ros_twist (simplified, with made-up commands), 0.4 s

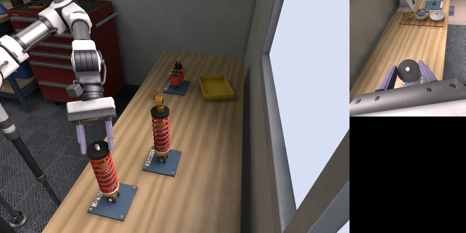R 612 -247 248, 8 -70 -71, -99 -11 0, 56. Base. Camera 765 -669 678, 8 77 -63, 99 -11 0

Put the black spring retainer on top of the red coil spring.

twist: {linear: {x: 0.000, y: 0.000, z: 0.000}, angular: {x: 0.00, y: 0.00, z: 0.00}}
gripper: {position: 0.068}
cmd_vel: {linear: {x: 0.000, y: 0.000}, angular: {z: 0.000}}
